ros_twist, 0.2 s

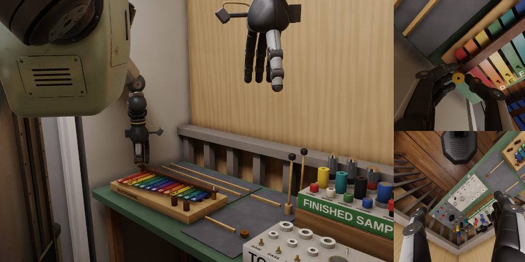R 410 -33 466, 0 0 -100, 0 100 0, 126, tips 0 -75 145, 23 74 147, 0 74 147, -23 74 147. L 71 664 84, 1 0 -100, -2 -100 0, 20, tips 0 18 144, 23 -12 145, 0 -20 147, -23 -14 146. Base. Camera 251 -706 531, 3 97 -24, 100 -4 -3

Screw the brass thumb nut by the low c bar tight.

right_twist: {linear: {x: 0.000, y: 0.000, z: 0.000}, angular: {x: 0.00, y: 0.00, z: 0.00}}
right_gripper: {position: 0.126}
right_thumb: {thumb_x: 0.000, thumb_y: 0.000, thumb_z: 0.000}
right_index: {index_x: 0.000, index_y: 0.000, index_z: 0.000}
right_middle: {middle_x: 0.000, middle_y: 0.000, middle_z: 0.000}
right_ring: {ring_x: 0.000, ring_y: 0.000, ring_z: 0.000}
left_twist: {linear: {x: 0.000, y: 0.000, z: 0.000}, angular: {x: 0.00, y: 0.00, z: 0.00}}
left_gripper: {position: 0.004}
left_thumb: {thumb_x: 0.000, thumb_y: -0.026, thumb_z: -0.021}
left_index: {index_x: 0.000, index_y: 0.014, index_z: -0.007}
left_middle: {middle_x: 0.000, middle_y: 0.016, middle_z: -0.011}
left_ring: {ring_x: 0.000, ring_y: 0.015, ring_z: -0.011}
cmd_vel: {linear: {x: 0.000, y: 0.000}, angular: {z: 0.00}}
